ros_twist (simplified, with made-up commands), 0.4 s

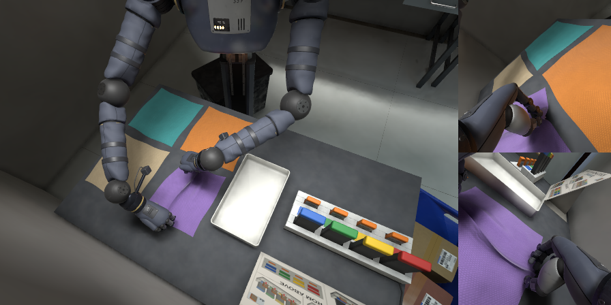R 629 -218 15, 0 1 -100, 42 91 1, 19, tips 15 19 124, 23 56 124, 6 50 123, -10 40 63, -21 39 57. L 435 -130 42, 1 -1 -100, 43 90 0, 0, tips 13 -33 124, 22 -43 123, 7 -45 124, -10 -43 56, -22 -42 50. Base. Camera 820 73 891, -47 -9 -88, -7 100 -6

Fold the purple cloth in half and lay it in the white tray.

right_twist: {linear: {x: 0.000, y: 0.003, z: -0.001}, angular: {x: 0.00, y: 0.00, z: 0.00}}
right_gripper: {position: 0.004}
right_thumb: {thumb_x: -0.002, thumb_y: -0.018, thumb_z: 0.006}
right_index: {index_x: 0.003, index_y: -0.002, index_z: 0.002}
right_middle: {middle_x: 0.000, middle_y: -0.001, middle_z: 0.005}
right_ring: {ring_x: 0.000, ring_y: 0.000, ring_z: 0.010}
right_little: {little_x: -0.001, little_y: 0.001, little_z: 0.008}
left_twist: {linear: {x: 0.000, y: 0.000, z: 0.000}, angular: {x: 0.00, y: 0.00, z: 0.00}}
left_gripper: {position: 0.000}
left_thumb: {thumb_x: 0.000, thumb_y: 0.000, thumb_z: 0.000}
left_index: {index_x: 0.000, index_y: 0.000, index_z: 0.000}
left_middle: {middle_x: 0.000, middle_y: 0.000, middle_z: 0.000}
left_ring: {ring_x: 0.000, ring_y: 0.000, ring_z: 0.000}
left_little: {little_x: 0.000, little_y: 0.000, little_z: 0.000}
cmd_vel: {linear: {x: 0.000, y: 0.000}, angular: {z: -0.002}}
